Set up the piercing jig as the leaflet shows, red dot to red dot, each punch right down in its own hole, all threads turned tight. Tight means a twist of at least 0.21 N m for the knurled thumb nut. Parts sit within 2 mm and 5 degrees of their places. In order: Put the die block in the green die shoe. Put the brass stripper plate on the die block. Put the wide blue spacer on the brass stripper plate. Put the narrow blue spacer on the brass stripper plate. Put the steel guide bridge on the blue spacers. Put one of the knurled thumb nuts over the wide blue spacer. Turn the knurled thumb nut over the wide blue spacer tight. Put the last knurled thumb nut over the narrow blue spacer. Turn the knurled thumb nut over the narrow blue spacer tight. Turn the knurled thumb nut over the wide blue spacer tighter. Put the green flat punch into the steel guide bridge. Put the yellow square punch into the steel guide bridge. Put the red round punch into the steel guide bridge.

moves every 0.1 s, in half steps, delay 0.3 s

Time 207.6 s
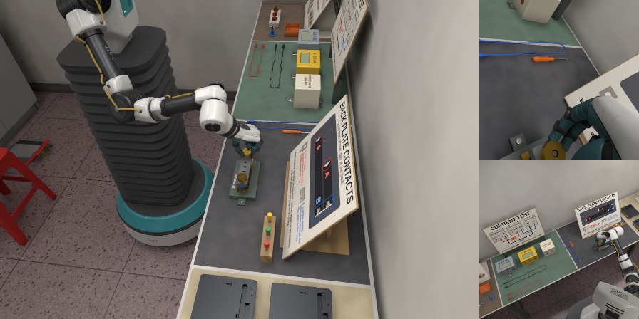C545 R493693458499600500596501529021t515530624i524566625m506565625r490540562l479539556e399658480

R501498503498612499500t502513496i499494498l500500498
R501498503498616499500t502512497i499495499m500495499r500501497l500501498
R502498501499618502500t502510498i499496499m500496499
R502498501499618502500t501509498l500501499
R502498501499622502500i500497499m500497499r500501499l500501499
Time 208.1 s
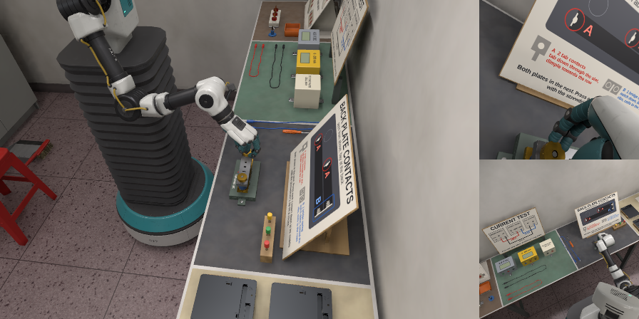C545 R493693459501600501577500436022t515529624i523566625m506565625r490540558l479540553e401668500

R502498501498624504500t501509498m500498499
R500498500498620504500i500499500r499502499l500501499
R500496500498610504500t503509498
R499496502499600502500
R497496501499562502500
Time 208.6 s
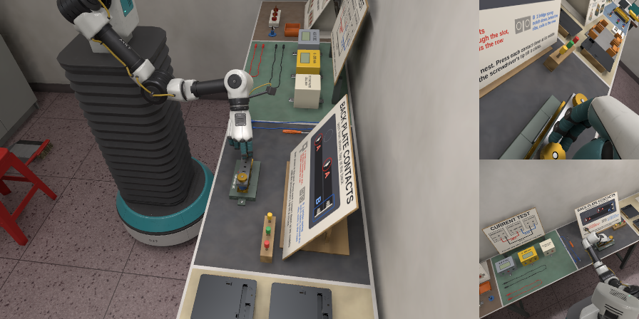C545 R493693459501600501480501402023t513527624i524565625m506565625r490542556l478541551e423658511

R497494501501524503500t504509498i500498499
hold
Rt504510498
R498496499499498502500t503508498
R498496499499484502500t501503500i500499500m500499500
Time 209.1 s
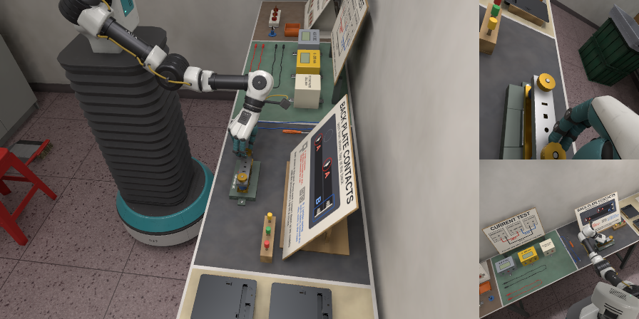C545 R493693459501600500438501422023t513528624i524566625m506565625r490542556l478542551e434647510

R498496499499464502500t500499500i500501500m500501500
R497496501499432502500t500497500i500504500m500504500
R496498503501404503500
R496498503499388502500i500501500
R496494503500382500500
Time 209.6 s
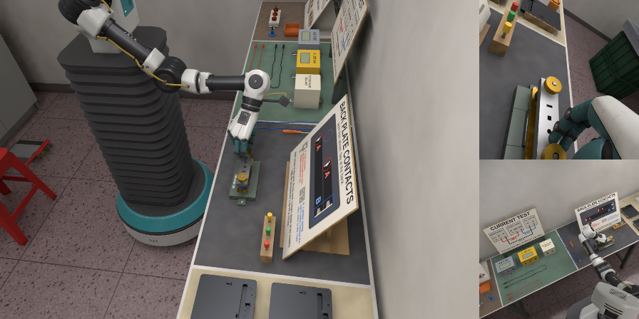C545 R494693459501600500460500408027t514525624i524567625m506567625r490542556l478542551e428653511

R498496504500380500500
R499496502500382500500t500499500r500499502l500499501
R499498502500384500500t501499500i500501500m500501500r500499504l500498504
R501496503501384498500i500502501l501497504
R501496503503386499500t501500500r500499506l501499505
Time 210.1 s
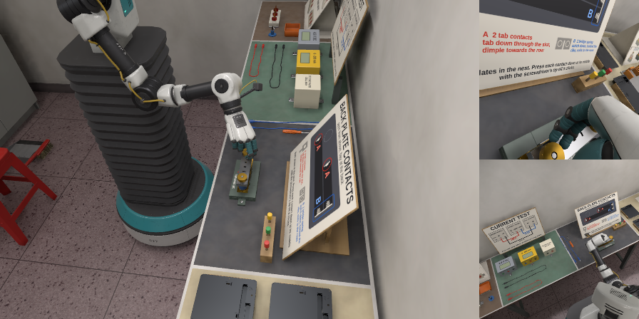C545 R493693459499600500568500426030t514524624i524568625m506569625r490542557l478541551e406667505

R498496504503390499500
R498496504503394499500r500499505l500500502
R499496502503396499500r500500502l500500502
R502494501502398501500r500500502
R502494501502396501500l501500502
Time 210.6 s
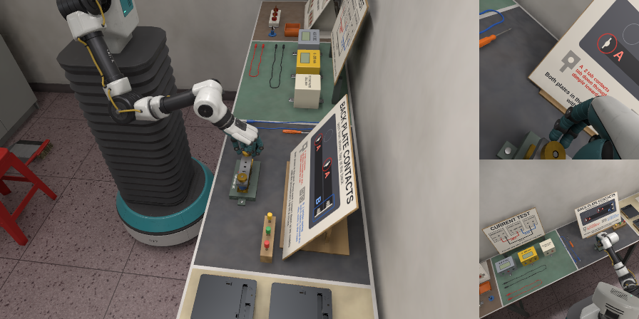C545 R493693459500600499599500517032t515523624i524570626m506570625r490540565l478539557e397662483

R501494503504400500500
R499494502503412499500
R498494504502428501500
R496494503500438500500
R498492504500444500500
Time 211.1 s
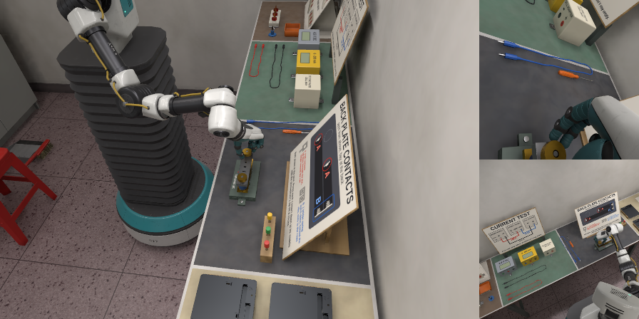C545 R493693458500600500557500582032t515523624i524570626m506570625r490540566l479539559e414648478

R497494505500466500500
hold
R495496502499498502500
hold
hold
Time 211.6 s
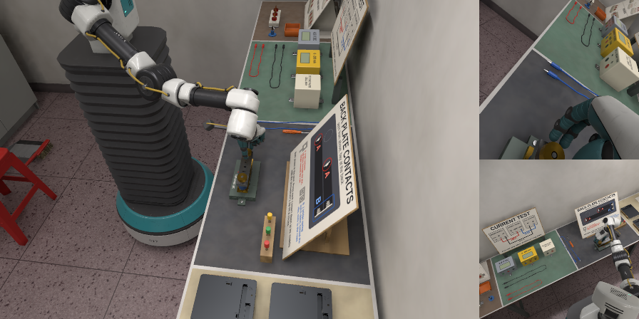C545 R493693459501600500522500598032t515523624i524570626m506570625r490540566l479539559e428637480

R498498504500506500500t500505500i500495500m500496500
R498498504498516499500
R497498501498538499500m500496500
R497496501500558500500t501505499i499497499
R496496503500566500500t502512497i499493498m500496498r500500497l500500498
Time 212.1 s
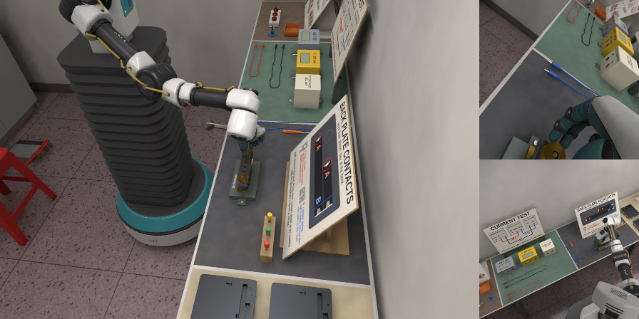C545 R493693459500600500526500596026t515527624i524567626m506567625r490540566l479539559e426638480

R496496503500576500500t502516495i499490497m500494497
R498496504501588498500t502513496i499492498r500500497l501500497
R498496504499598497500t503513496i498490497m499493498r500500497
R498496504498602499500t503512497i498491498m499494499l501501498
R500496504500602500500r500500497l500500498
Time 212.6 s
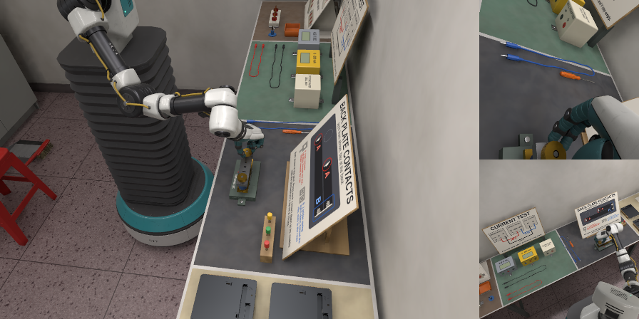C545 R493693459499600500579501562021t514530624i524566625m507566624r490540563l479539557e406653477

R501496503501604498500t503511497m500495498r500500497l500500498
R501496503498608499500t503510497i499493498m500496498l500500498
R499496502497612501500t503509498i499494498m500498499r500501497l500501498
R499496502497616501500t503508499i499495499l500501498
R499496502497618501500t502507499
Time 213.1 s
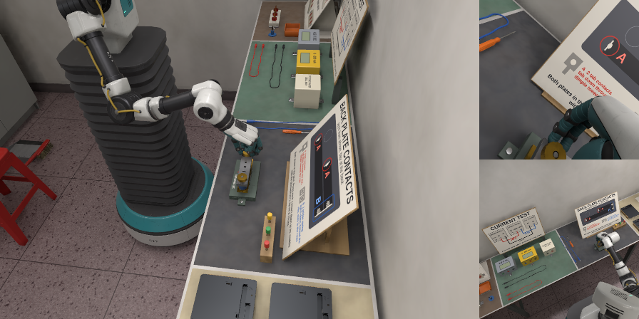C545 R493693459500600501596500473022t514529624i524565626m506564624r490540559l479540554e397665490

R501496503499622502500r500501499l500501499
R501498503499622502500m500499500
R500498500499622502500t502506499i499496499r500502499
R499496502499620502500t502505499i500497499m500501500r500501500l501500501
R499496502498612504500t503504499i500498499r500500502
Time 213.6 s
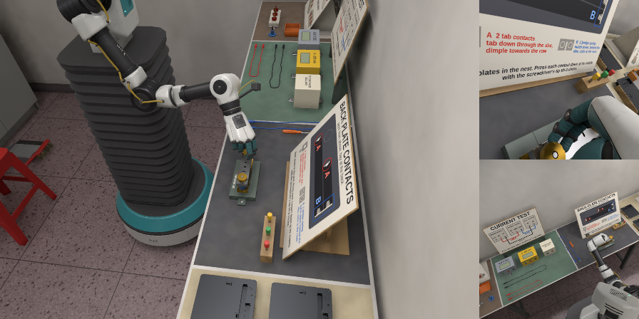C545 R493693459501600501523501403022t514528624i524565626m506565624r490542557l478541551e413664510

R499496502498598504500l501499502
R499494502499562502500r500499503l500499502
R497494501t503509498i499496499m500498499r500500501
R497494501501504503500t504511498i499495499m500496499r499500499l500500499
Rt504512497r499501498l500501498
